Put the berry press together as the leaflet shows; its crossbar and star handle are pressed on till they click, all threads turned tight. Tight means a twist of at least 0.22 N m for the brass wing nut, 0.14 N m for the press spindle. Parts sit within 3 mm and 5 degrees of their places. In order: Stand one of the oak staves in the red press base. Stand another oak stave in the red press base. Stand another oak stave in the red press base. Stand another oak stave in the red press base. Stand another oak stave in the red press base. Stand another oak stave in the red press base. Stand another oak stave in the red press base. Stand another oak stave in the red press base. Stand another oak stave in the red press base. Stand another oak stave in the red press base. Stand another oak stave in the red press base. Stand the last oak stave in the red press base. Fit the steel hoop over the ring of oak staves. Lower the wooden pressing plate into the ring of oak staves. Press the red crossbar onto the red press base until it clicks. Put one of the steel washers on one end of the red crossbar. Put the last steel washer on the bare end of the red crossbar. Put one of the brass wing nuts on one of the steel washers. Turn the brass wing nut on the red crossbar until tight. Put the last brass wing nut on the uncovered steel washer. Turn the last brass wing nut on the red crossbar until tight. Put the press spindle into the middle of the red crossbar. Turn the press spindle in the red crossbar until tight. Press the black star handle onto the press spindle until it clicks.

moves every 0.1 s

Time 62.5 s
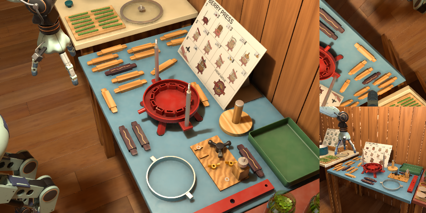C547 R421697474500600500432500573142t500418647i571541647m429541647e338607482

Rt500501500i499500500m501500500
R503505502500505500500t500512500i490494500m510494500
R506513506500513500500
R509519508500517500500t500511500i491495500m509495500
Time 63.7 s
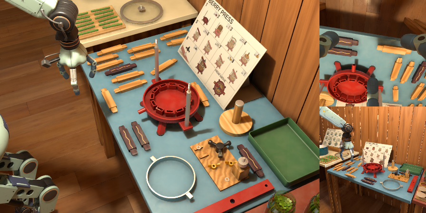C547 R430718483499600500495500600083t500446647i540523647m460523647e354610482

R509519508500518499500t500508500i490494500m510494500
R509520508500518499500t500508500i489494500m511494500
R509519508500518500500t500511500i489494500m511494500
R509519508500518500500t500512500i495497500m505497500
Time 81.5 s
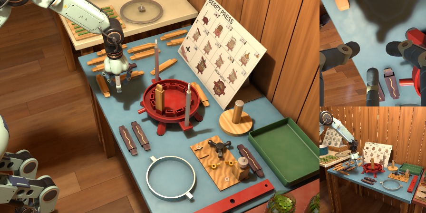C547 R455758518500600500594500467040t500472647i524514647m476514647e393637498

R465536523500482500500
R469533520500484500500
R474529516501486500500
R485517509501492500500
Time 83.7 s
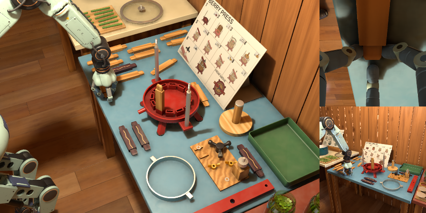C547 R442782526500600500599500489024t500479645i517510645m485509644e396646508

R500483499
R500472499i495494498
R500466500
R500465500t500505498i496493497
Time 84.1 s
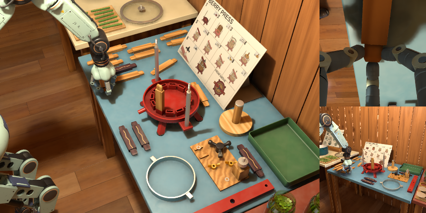C547 R442771526501600500599499489018t500480646i515512645m490506643e392639505

R500465500
R500467500
R500469500
R500473500
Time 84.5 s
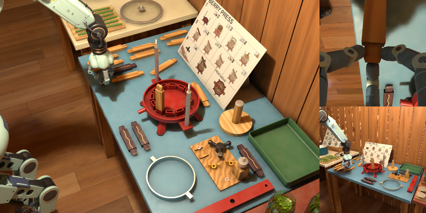C547 R442756526501600501599499489017t500480646i515511645m490506643e385631502

R500476500i497492498
R500479500
R500479500
R500484500
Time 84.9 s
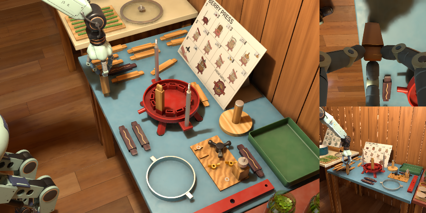C547 R442746526501600500599499489018t500480646i517510646m490506643e380627500

R500493500
hold
hold
R509489494500509501500t500507497i492492495m502499499
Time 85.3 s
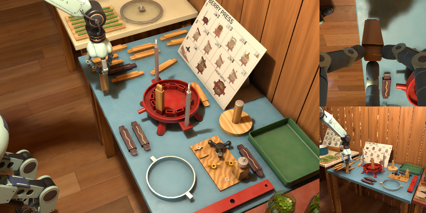C547 R442745526500600500599500489018t500480646i517510646m490506643e379626500

R519479487500520501500
R530477480500530500500t500508497i492491495m502499499
R536480476500537500500
R539481473500540500500
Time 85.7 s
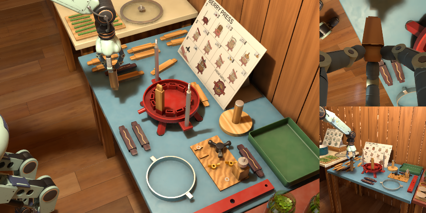C547 R454735518500600501586501449016t500481646i516511645m492505642e383627496

R540481473499541500500
R540481473499541500500
R541481472500541499500
R541484473500541499500
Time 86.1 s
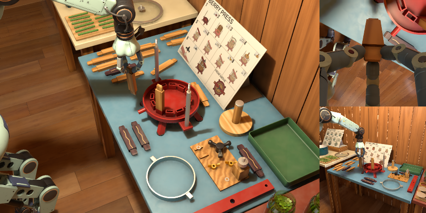C547 R470728508499600500547500412016t500481646i516511645m492505642e391633491

R539489474500539500500
R530499480500530500500
R519507487500519499500
R509506494499509499500
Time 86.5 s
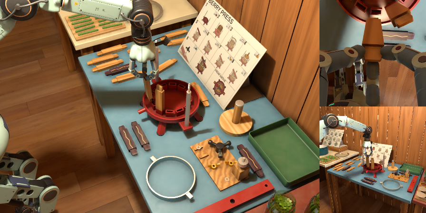C547 R484725498499600500497500400016t500481646i516511645m492505642e401642487

hold
hold
R501501501
R502502502
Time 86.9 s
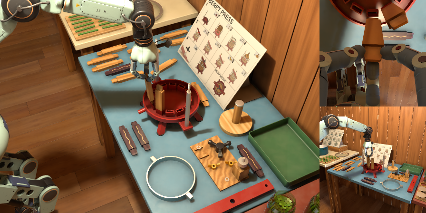C547 R486726497500600500493500400016t500481646i516511645m492505642e401643487

R503503502i494490496
R504503502
R503502502
R502502502
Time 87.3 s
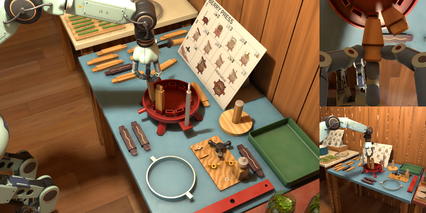C547 R487728498500600500493500400016t500481646i516510646m492505642e403645487

hold
hold
hold
R500500500501501500500
R501501500
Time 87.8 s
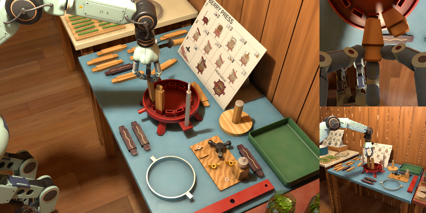C547 R488728498500600500493500400016t500481646i516510646m492505642e403645487

R501504500500500500500
R500505500
R500505500
R501505500
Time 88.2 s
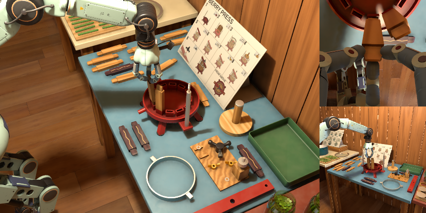C547 R488730498500600500492500400016t500481646i516510646m492505642e403646487

R504504502
R506502503
R504502502500499500500
hold
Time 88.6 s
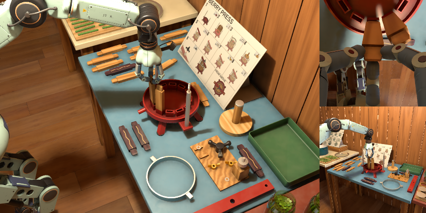C547 R490731499500600500493500400016t500481646i516510646m492505642e405649488

hold
hold
R502507501t500504499i497495498
R504513501t500500499i499500500
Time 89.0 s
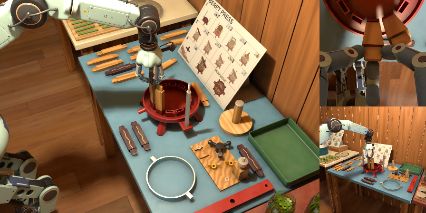C547 R490733499500600500493500400017t500480646i516511646m492505642e406649488

R504510501t500498500i502501500m498501500
Rt500497500i503502500m497502500
R500500500t500498500
hold
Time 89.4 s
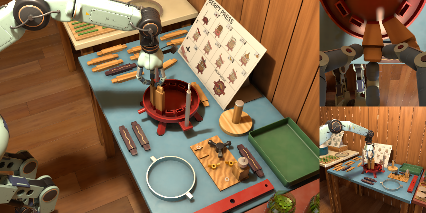C547 R491735499500600500493500400022t500477646i519512646m490506642e407651488

Rt500501500i501500500
Rt500501500
hold
hold
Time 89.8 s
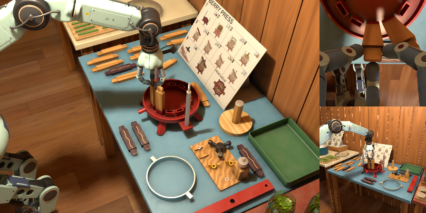C547 R491735499500600500493500400022t500478646i519512646m489506642e407651488

R499482501t500496500i504502500m493504501
R497465503t500495500m490506503
R486469513i504502501m489506504
R474485525t500497501
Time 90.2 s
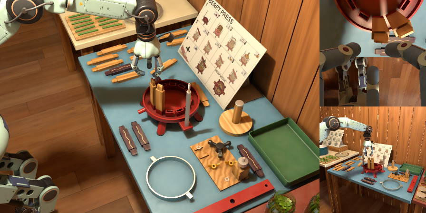C547 R487724503500600500493500400035t500473646i523514646m480512645e403646489

R468503531m495503502
R468517532
R468524532500499501500
R468525532
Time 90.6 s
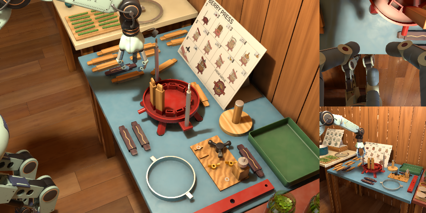C547 R472731517500600500494500400039t500472647i524514647m477514646e394637495

R468525531
R468526531
R468526531
R468525532
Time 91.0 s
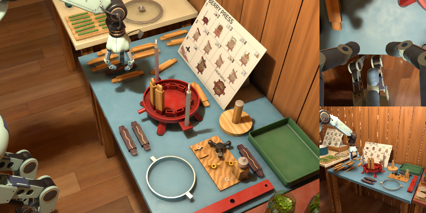C547 R460741529500600500494500400039t500472647i524514647m477514646e389635502

R468525532501499500500
R468526532
R468525532
R468525532500500500500
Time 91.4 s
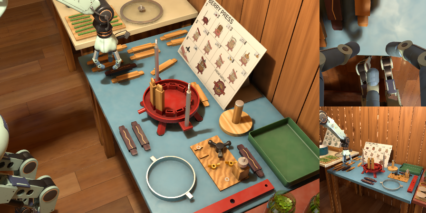C547 R444754545500600500495500400039t500472647i524514647m477514646e386636509

R468525532
R468525532
R468525531
R468525531
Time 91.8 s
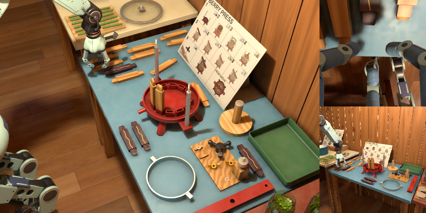C547 R429765559500600500495500400039t500472647i524514647m477514646e383639518

R473523528
R478521523
R488513512501499500500
hold
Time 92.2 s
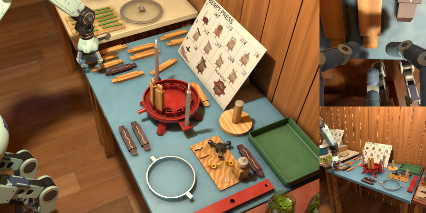C547 R422772567500600500496500400039t500472647i524514647m477514646e381644525

hold
hold
R498512500
R497523501
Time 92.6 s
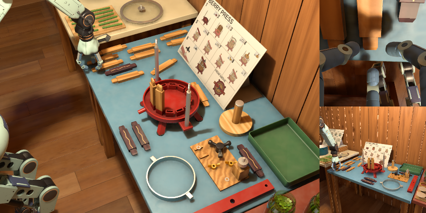C547 R421776567500600500496500400039t500472647i524514647m477514646e382645526

R497523501
R499515500
R500508500500500500500
R500503500
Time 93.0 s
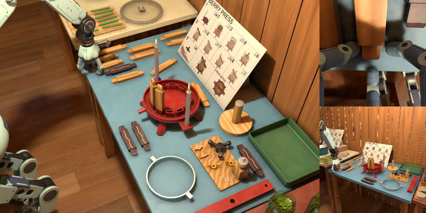C547 R421782567500600500496500400039t500472647i524514647m477514646e384649528

hold
Ri501500500
Rt500507500i495497500m504497501
Rt500502500i499499500m501499500
Rt500505498i494496498m505497498
Rt500508497i490494496m510494496
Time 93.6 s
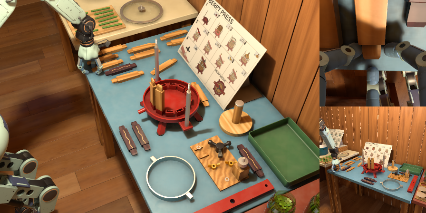C547 R420782567500600500496500400033t500476647i521513646m479512646e384649528

hold
hold
R500498500i495495498
R500488500
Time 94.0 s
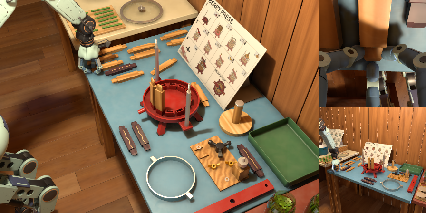C547 R421781567500600500496500400020t500480645i516511645m487507643e384649528

R500477500t500505499
R500469499i496494498m501499500
R499465499
R499464500t500506498i495493498m501499500
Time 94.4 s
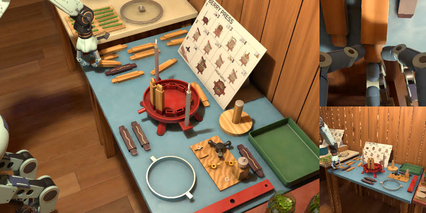C547 R421771567500600500496500400019t500480646i516511645m488507643e380641524

R500465500
R500468500
R500471500
R500475500
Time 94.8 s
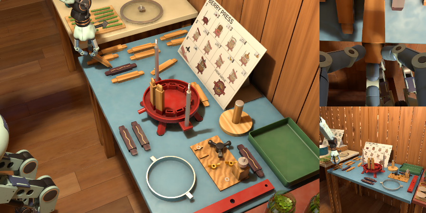C547 R420755567500600500496500400019t500481646i516511646m489506643e375634519

R500478500
R500479500i495492497m501500500
R500480500
R500488500
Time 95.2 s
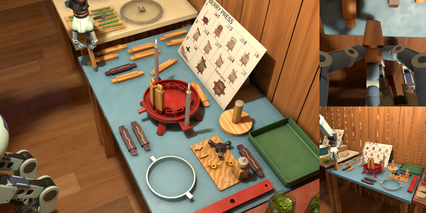C547 R420745567500600500496500400018t500481646i516511646m489506643e372630516

R500496500
hold
hold
R510490493500491500500t500507497i493490495m502499499
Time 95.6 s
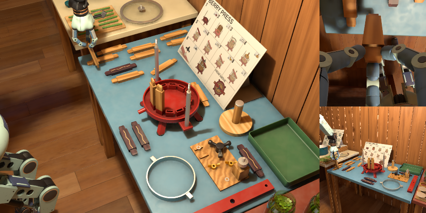C547 R420744567500600500496500400018t500480646i516511646m490506643e372629516

R521480484500480500500t500508497
R530478476500471500500t500509497i492489495m503498499
R537480471500464500500
R540481469499461500500
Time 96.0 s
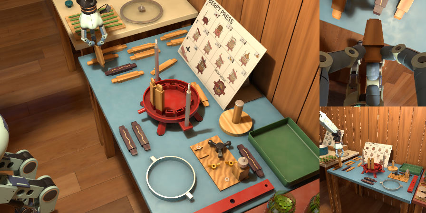C547 R433735558500600501536501407016t500481646i516511646m492505642e374628510

R541482468499460499500
R541482469500461499500
R541481469500461500500
R541481469499460500500
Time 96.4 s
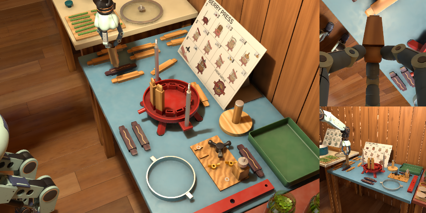C547 R449728546500600501578500437015t500481647i516511646m493504642e381629505

R540482469499460499500
R540483469500460499500
R540482469500460500500
R541482468499460500500
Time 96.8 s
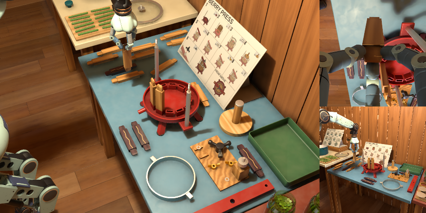C547 R469719530499600501600501501015t500481647i516511646m493504642e390635500

R541482468499460499500
R540482469500460499500
R539483470500462500500
R531489476499470500500
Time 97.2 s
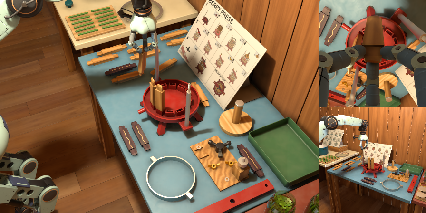C547 R487711516499600501582500557015t500481647i516511646m493504642e402647494

R523496484499478499500
R519498487500481499500
R518499487500483499500
R513513490500488500500
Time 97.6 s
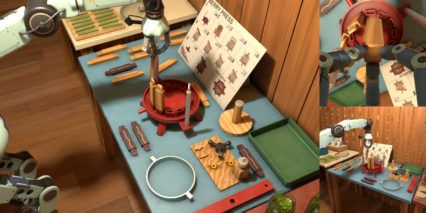C547 R496709509500600500561500579015t500481647i516511646m493504642e412662491

R506532496t500509496i493488495
R501539500500498500500
R500533501
R500523500
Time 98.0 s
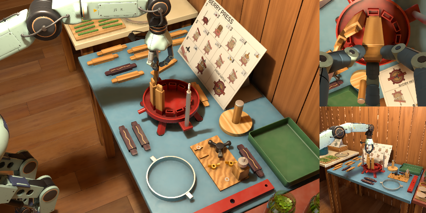C547 R497724508499600500556500583015t500481647i516510646m493504642e412662491

R500511500
R500503500
hold
hold
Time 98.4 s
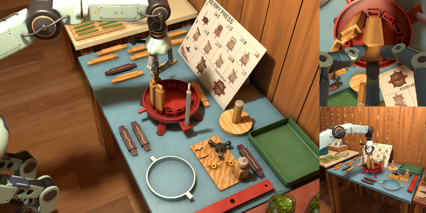C547 R497727508500600500556500583015t500481647i516510646m493504642e412662491

R499500500
hold
R498501500
R497503499
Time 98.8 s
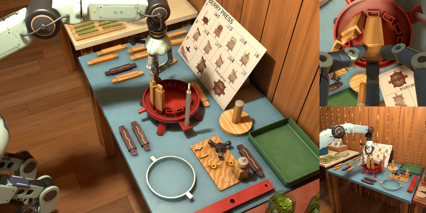C547 R497727508500600500556500583015t500481647i516510646m493504642e411661491

R497502499
R498501500
R499501500
hold
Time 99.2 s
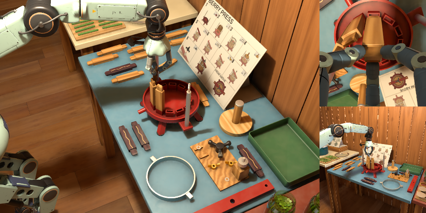C547 R496728508500600500556500583015t500481647i516510646m493504642e410659491

hold
hold
R499500500
R499501500
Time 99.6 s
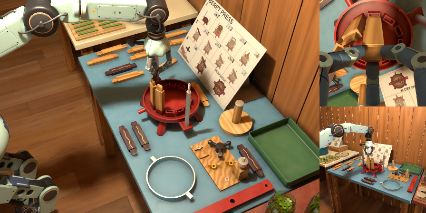C547 R496728508500600500556500583015t500481647i516510646m493504642e410659491

R500503500
R500505500
R500505500
R499504500
